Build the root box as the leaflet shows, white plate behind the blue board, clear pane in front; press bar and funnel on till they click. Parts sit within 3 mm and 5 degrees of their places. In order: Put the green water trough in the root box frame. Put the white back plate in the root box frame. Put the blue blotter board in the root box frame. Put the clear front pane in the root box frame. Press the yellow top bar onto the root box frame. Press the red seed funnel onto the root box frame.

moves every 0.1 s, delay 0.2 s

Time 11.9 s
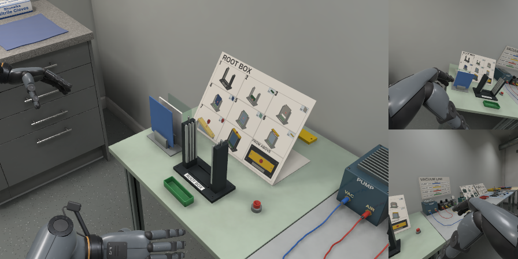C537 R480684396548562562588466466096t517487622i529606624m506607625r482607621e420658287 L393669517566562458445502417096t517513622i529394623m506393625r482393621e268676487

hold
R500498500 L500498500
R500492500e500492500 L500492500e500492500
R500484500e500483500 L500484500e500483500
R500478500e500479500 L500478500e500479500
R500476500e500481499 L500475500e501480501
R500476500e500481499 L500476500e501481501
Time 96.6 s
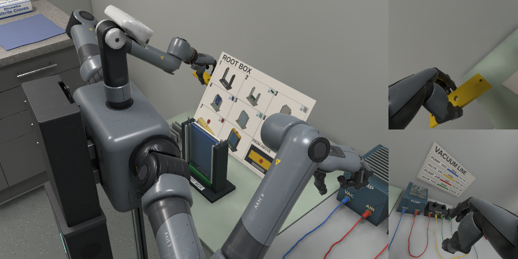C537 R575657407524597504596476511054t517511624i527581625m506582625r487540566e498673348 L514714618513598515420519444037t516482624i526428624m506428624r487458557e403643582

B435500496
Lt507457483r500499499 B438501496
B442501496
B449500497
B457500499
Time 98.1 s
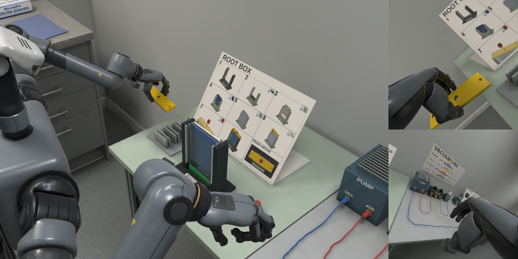C537 R522657376524597503597476509054t517511624i527581625m506582625r487540566e444673319 L467715588513598514418519446037t518482624i526428624m506429624r486457556e355643555

Lt504456483m500523491
hold
hold
L505494491
L511489481499499500500
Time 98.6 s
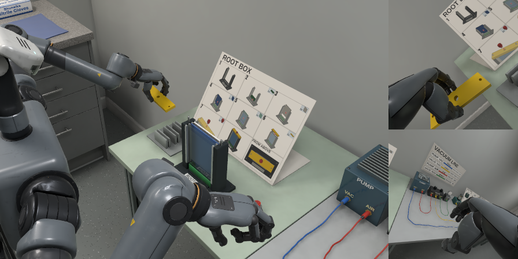C537 R522657376524597503597476509054t517511624i527581625m506582625r487540566e444673319 L467714588513598514418519446037t518482624i526428624m506429624r486457556e355643555

L518484471499498501500
L522479465
L524476461499499501500
L524475461499498502500
L523474461499499502500
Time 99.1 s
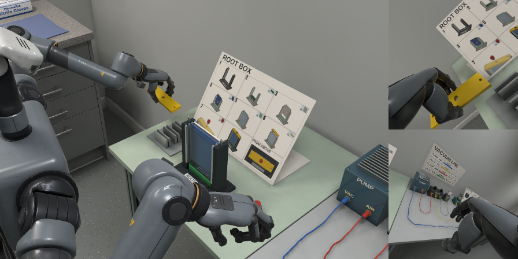C537 R522657375524597503597476509054t517511624i527581625m506582625r487540566e444673319 L473708576512598514419518444037t517482624i526428624m506429624r486457556e358644556

L523473462499499501500
L522472462499499501500e533507507
L522472461499499501500e536505506
L522472461499499501500e540505504
L522473462498499502500e542504502
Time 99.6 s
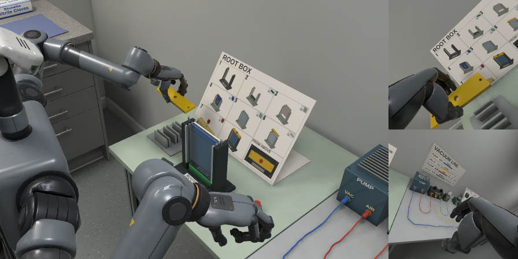C537 R522657375524597503597476509054t517511624i527581625m506582625r487540566e444673319 L485694555509599512420515442037t517482624i526428624m506429624r486457556e373650561

L522474461498499502500e546501498
L521477459498499501500e545499495
L519481457498499501500e544498492
L518485455497500501500e544498488
L517488453496500501500e542498486
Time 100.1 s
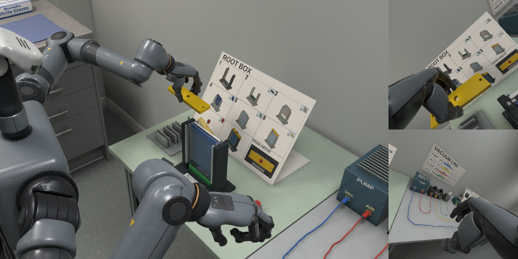C537 R522657375524597503597476509054t517511624i527581625m506582625r487540566e444673319 L497679533506599509421511440037t517482624i526428624m506429624r486457556e397651561

L516492453496500502500e541497483
L514496452495500502500e537497482
L511499455495500501500e532499482
L508501464496500500500e524500485
L505502476497500500500
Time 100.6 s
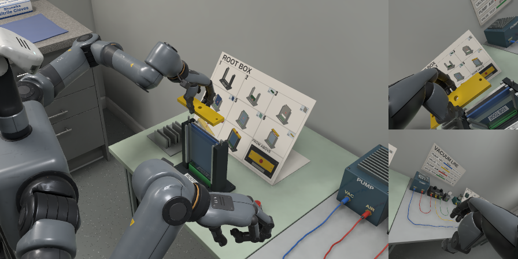C537 R522657375524597503597476509054t517511624i527581625m506582625r487540566e444673319 L505674507503600502421503439037t517482624i526428624m506429624r486457556e419650552

L502501488
hold
hold
hold
hold
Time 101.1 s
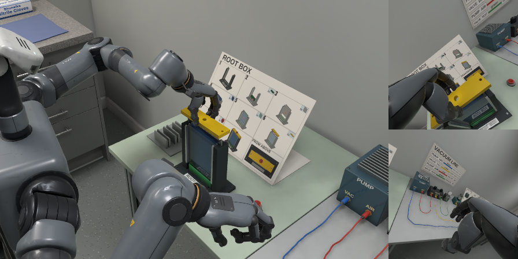C537 R522657375524597504597476509054t517511624i527581625m506582625r487540566e444673319 L508675495502600498421500439037t517482624i526428624m506429624r486457556e427650547

L500507501500502501500
L500512502501503501500
L499509502
hold
hold
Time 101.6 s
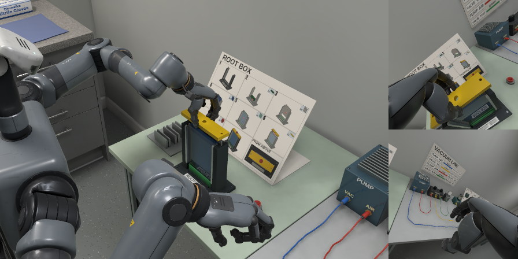C537 R522657375524597504597476509054t517511624i527581625m506582625r487540566e444673319 L508678495501600498420500440037t517482624i526428624m506429624r486457556e426651548

hold
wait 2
L501503500
L501506499501500500500
L500507499
L500505499
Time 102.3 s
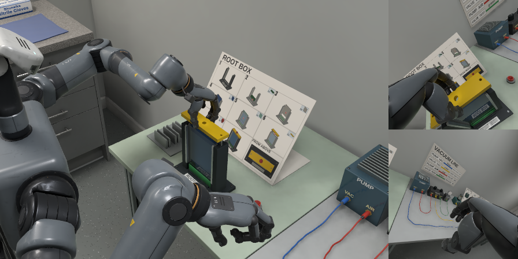C537 R522657375524597504597476509054t517511624i527581625m506582625r487540566e444673319 L508679496501600498420500441037t517482624i526428624m506429624r486457556e426652548

L500503500
hold
hold
Lt504457483m500524490
hold
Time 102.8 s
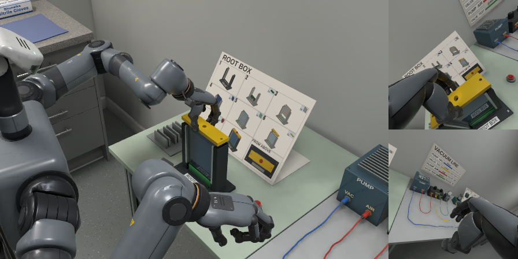C537 R522657375524597504597476509054t517511624i527581625m506582625r487540566e444673319 L508681495501600499420500441037t517482624i526428624m506429624r486457556e427653548

hold
L500504500
L500509500
L500512500
L500512500
L499514500
L500517500
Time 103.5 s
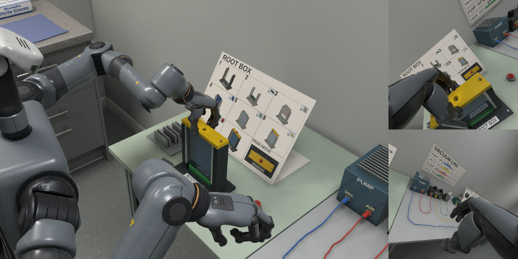C537 R522657375524597504597476509054t517511624i527581625m506582625r487540566e444673319 L508684495501600499420501441037t517483623i526429624m506429624r486457556e426654548

L500518500t505456483m500523491
hold
hold
L500511500
L500505500
L500501500e499496501
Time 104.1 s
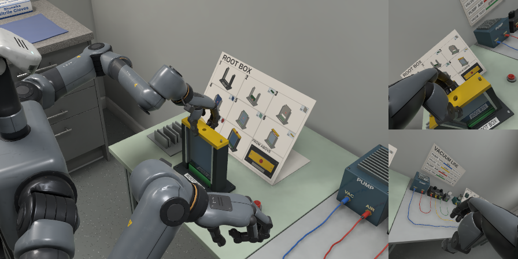C537 R522657375524597504597476509054t517511624i527581625m506582625r487540566e444673319 L508685495503600500420502440037t516483623i526429624m506429624r486457556e426655548

L499498500
L499497500
L500497500500500500500
hold
hold
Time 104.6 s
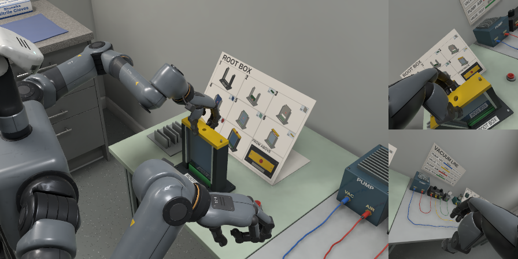C537 R522657375524597504597476509054t517511624i527581625m506582625r487540566e444673319 L508685495501600500420501440037t516483623i526429624m506429624r486457556e426654548

hold
R502509506501497499500t500505500i500495500m500494500 L500499500t502476495i499511498m500512497
R504519513501494497500t500510500 L500500500500500500500t500499500i500500501m500501500
R507529520502491496500t500504500i500495500m500494500 Lt500501500i500499500m500499500
R509536526503488495500t500504500i499494500m500494500 Lt500501500i500499500m500498500
R510539531503487495500t500501499i500498499m500498499 L500501500t500501499i500498499
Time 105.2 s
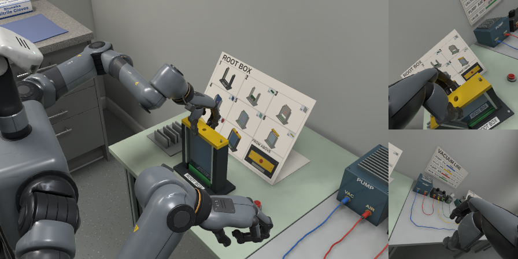C537 R524663379526596506595473514043t517518624i526577625m506577625r487540566e442676319 L508684495502600500420502440040t516485624i526428625m506428625r486457556e426654548

R511538534502488496500t500509499i500495499m500496499r500500499 L500499500t500501500i500497500m500498500
R511536536502489496500t500500499i500499500m500499500r500500501 L500490500t500506500i501491500m500492500r500502504
R510534537502490497500t500506499i500496500m500496499r500500499 L500479500t501503500i501493500r500503506
R510532539501491497500t500498500i500501500m500500501r500500501 L496470499500501500500t501500500i500497500m500496500r500502507
R511530540501491498500t500499501i500501500m500501500 L490466497499503500500r500500506
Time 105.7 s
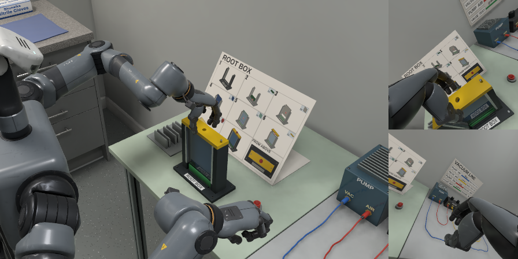C537 R530681396531594515589466532032t517523623i526572624m506572624r487540566e441684320 L508683495502600500420501440048t516488623i526423625m506424625r486458557e427653548

R511528542501492498500 L480464494497507500500t500498500r500500504
R511527543500493499500 L471465492496510500500t500498500e483487509
R510525544499493500500 L466464493496511500500r500500501
R510524545499493500500e541493518 L464463495496512499500r500500501
R511523545498493501500e541504523 L464464501496514498500
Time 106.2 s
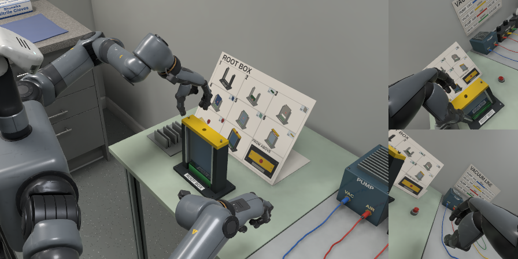C537 R536699421530593521581464546034t517522624i526572625m506572624r487540567e455679323 L498663492502600495413499450051t517487623i527420625m506420625r487460566e422647550

R512521545497493502500e541514531 L464466510498515498500
R512518547496493503500e540520538 L466469521500515496500
R510516546495492504500e536521541 L468473530501516494500
R508511537495493504500 L470479538502516493500
R505507525496496503500 L473483542504515493500
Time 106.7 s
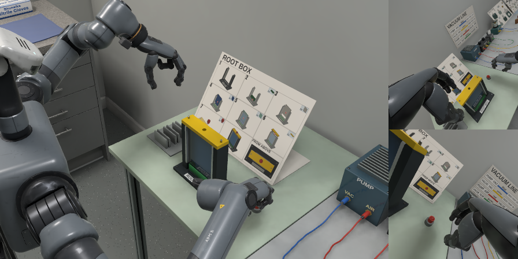C537 R542711445523596518575471559034t517522624i526572625m506572624r487540567e477682338 L479644498507599491403505475050t517487623i527420625m506420625r487460567e405644557

R503503512498498501500 L478489545505514494500
L482495546507514494500e455519501
R500500500 L487502547509513494500e467523499
R500500500 L491508549510512495500e478528499
L495513549510511496500e488531500
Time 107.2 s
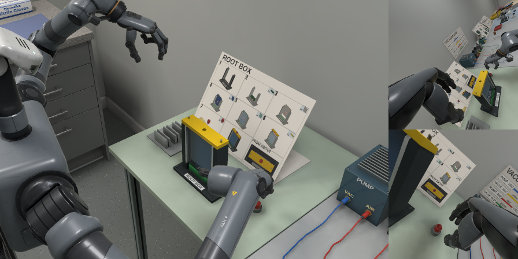C537 R544714455519597515572476565034t517522624i526572625m506572624r487540567e486687349 L467638522519598497402519504050t517487623i527420625m506420625r487460567e376651562

L498516545510509497500e495530499
L499514534509507498500e498522499
L499509522506505499500e498513499
L500505511
hold
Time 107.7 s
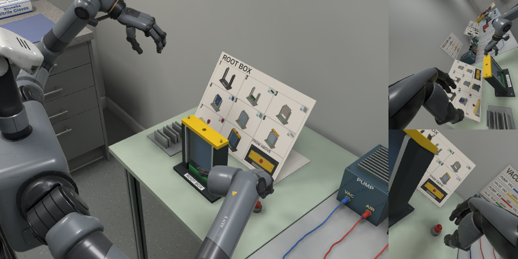C537 R544714455519597515572476565034t517522624i526572625m506572624r487540567e486687349 L466644545527596509406524525050t517487623i527420625m506420625r487460567e369667561

L500500500501500500500
hold
hold
hold
R502504504498500503500
R504509509496499506500
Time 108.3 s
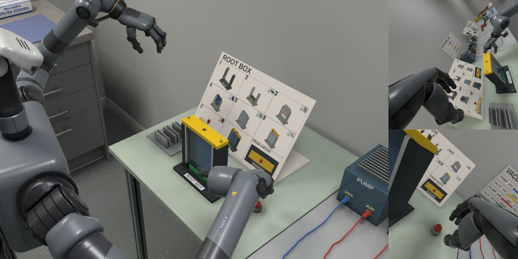C537 R544714455519597515572476565034t517522624i526572625m506572624r487540567e486687349 L466645547527596511407524526050t517487623i527420625m506420625r487460567e369668561

R506513514493499508500
R506517517492499509500
R505519515493499508500
R503519510495499506500
R502517504
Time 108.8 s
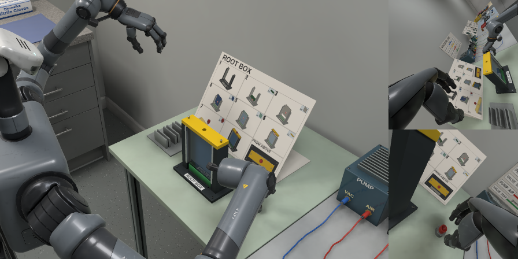C537 R546720460507600506574491567034t517522624i526572625m506572624r487540567e492689359 L466645547527596511406524526050t517487623i527420625m506420625r487460567e369668561

R501513501
R500508500500500500500
hold
R500500500
hold
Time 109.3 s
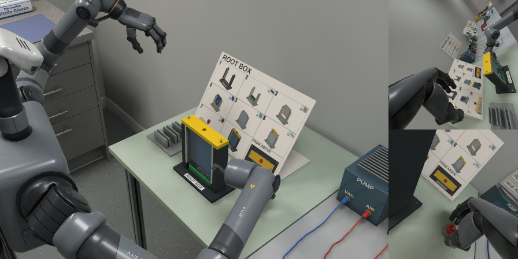C537 R547728462501600501573498568034t517522624i526572625m506572624r487540567e494691364 L466645547527596511406524526050t517487623i527420625m506420625r487460567e369668561

hold
R499501499t500506500i500495500m500496500
R499502499500501499500 L500500500
R500502500t500506500i500495500m500496500
Rt500505500i500495500m500496500
Rt500505500i500495500m500496500
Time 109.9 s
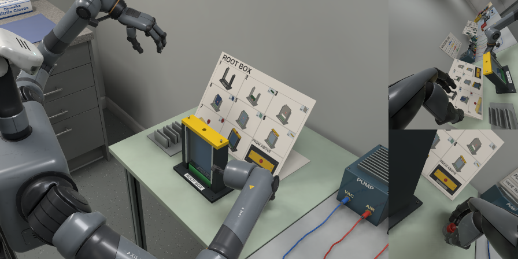C537 R547728462502600501574497568025t517527624i525568625m506569624r487540567e493691363 L466645547527596511406524526050t517487623i527420625m506420625r487460567e369668561

Rt500505500i500495500m500496500
Rt500505500i500495500m500496500
Rt500501499i500499500m500500501
Rt501507498i500497499m500498499r500500499
Rt501513496i500494498m500495498r500500497
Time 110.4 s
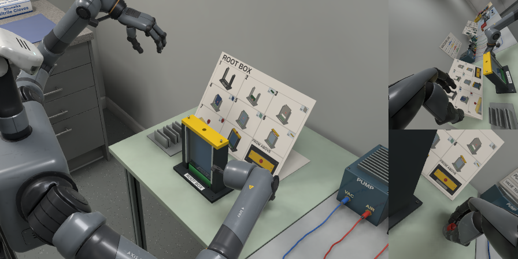C537 R547728462502600501574497568016t517531624i525562625m506564625r487540567e493691364 L466645547527596511406524526050t517487623i527420625m506420625r487460567e369668561

Rt502517494i499492497m500493496
R500498500t501516495m500493497r500500497
R500489500i499492497m500492497r500500497
R499478501r500500497
R496469504501500500500r500500497e504493503
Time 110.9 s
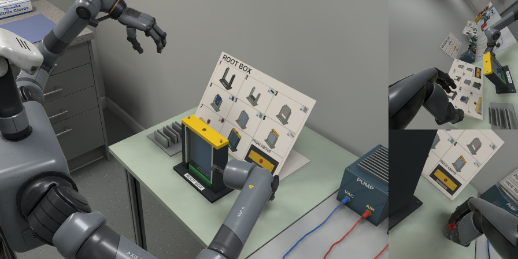C537 R547728462502600501574498568013t517533623i525562624m506564624r487541563e493691364 L466645547527596511406524526050t517487623i527420625m506420625r487460567e369668561

R492463509501500499500e505493506
R488458514502499497500t502515495r500500497
R485456518502499497500
R484455519502500497500
R484456519503500497500i499493498r500501498
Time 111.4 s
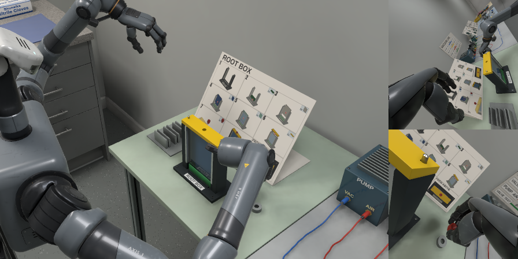C537 R543708467505600504573493568013t516533623i525561624m506564624r487541559e496686366 L466645547527596511406524526050t517487623i527420625m506420625r487460567e369668561

R484455519e510487519
R484454518502499499500e510486522
R482456518r500502499e510483524
R479460519
R470470523499501502500
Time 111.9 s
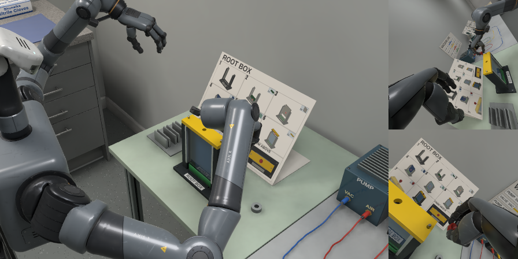C537 R534683478509599508572488568013t516533623i525562624m506564624r487542557e502678376 L466645547527596511406524526050t517487623i527420625m506420625r487460567e369668561

R463484525498501503500
R460497525497500503500
R460505523496500504500e500497533
R468506518496500503500
R478505512498500502500
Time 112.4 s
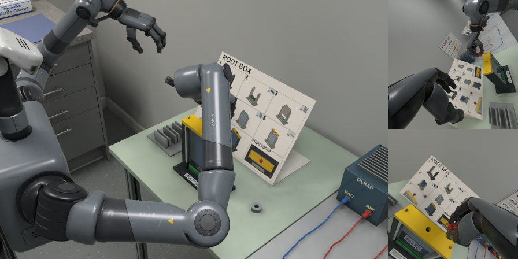C537 R516674491505600505573493568013t516533623i525562624m506564624r486543556e506669391 L466645547527596511406524526050t517487623i527420625m506420625r487460567e369668561

R489502505
R497501501
hold
hold
hold
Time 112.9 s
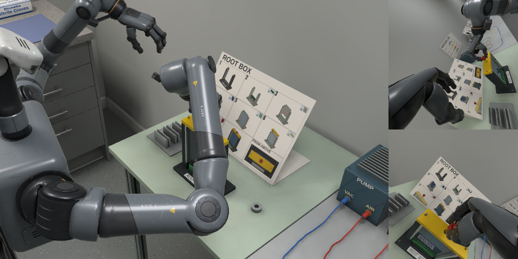C537 R508675495502600502574497568013t516533623i525562624m506564624r486543556e506669399 L466645547527596511406524526050t517487623i527420625m506420625r487460567e369668561

R499504500499500499500
R499509500499500498500t503515496
R499509500500500498500
R500507500
R500506500
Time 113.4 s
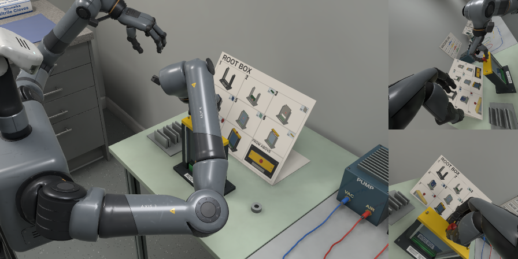C537 R507678495504600501573497568013t517533623i525562624m506564624r486543556e506669399 L466645547527596511406524526050t517487623i527420625m506420625r487460567e369668561

R500506500
hold
hold
hold
R500500500t501508498i500496499m500496499
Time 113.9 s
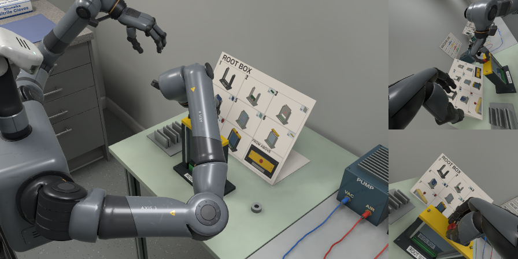C537 R508681495504600501573496568013t517533624i525562624m506564624r486543556e505671398 L466645547527596511406524526050t517487623i527420625m506420625r487460567e369668561

R500501500t499500500i500499500m500499500
Rt500499500i500501500m500501500
Rt500499500i500502500m500502500
R501498499501500501500t501499500i500502500m500502500
R502496499t500498500i500503500m500503500
R501497499501500501500
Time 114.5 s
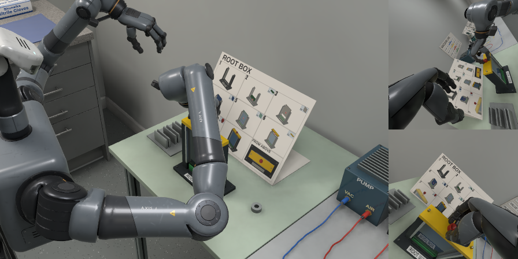C537 R508681495504600501573496568017t517531624i525563625m506565625r486543556e505671398 L466645547527596511406524526050t517487623i527420625m506420625r487460567e369668561

Rt500498500i500501500m500500499r500499501
Rm500498500r500498504
Rr500497506
Rt500505499i500497500m500498500r500498509
R501501500t499507499i500495500m500495500
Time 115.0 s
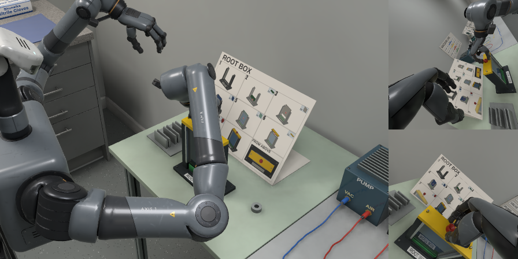C537 R508680495503600503573496568022t517528624i525566625m506567624r487542559e505671398 L466645547527596511406524526050t517487623i527420625m506420625r487460567e369668561

Ri500495500m500495500r500500504
Rt500499500i500499500m500495500
Rt501508498i500496499m500497499
Rt503523492i499489496m500491495r500500498
R500502499t503529488i499486495m500489494r500500497
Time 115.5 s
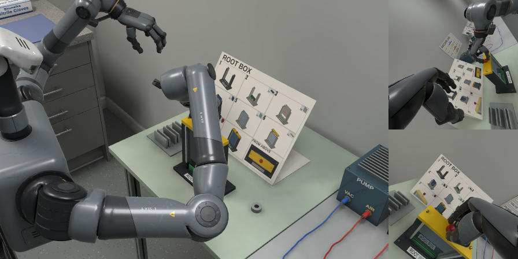C537 R508680495503600503573496568016t517530624i525563625m506562625r487540566e505671398 L466645547527596511406524526050t517487623i527420625m506420625r487460567e369668561

R500506499t503527489r500500497
R501509500t503529488i499485494m500487494r500500497
R501513500500500500500t504531486i499483493m500485493r500500497e498510499
R501516500t505535483i498481492m500483492r500500497e498511498
R502515500t505536482r500500497
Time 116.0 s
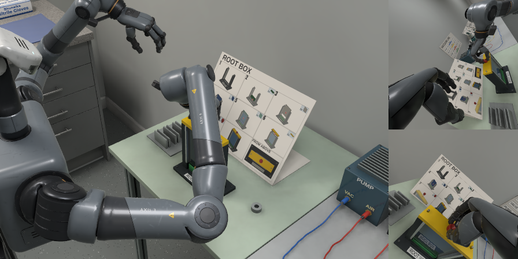C537 R508681495503600503573495568012t517534623i525561624m506562624r487540563e505672397 L466645547527596511407524526050t517487623i527420625m506420625r487460567e369668561

R502515500
Rr500501498
hold
hold
R503510500r500501499
R503505500
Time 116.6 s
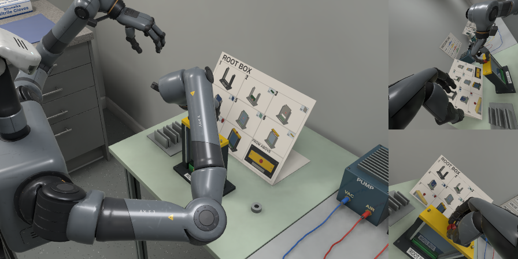C537 R507681495505600505573493568011t516534623i525561624m506563623r487541558e505673397 L465645547528595511407524526050t517487623i527420625m506420625r487460567e369668561

R503501500
R502498500
R502498500
R502498499
hold
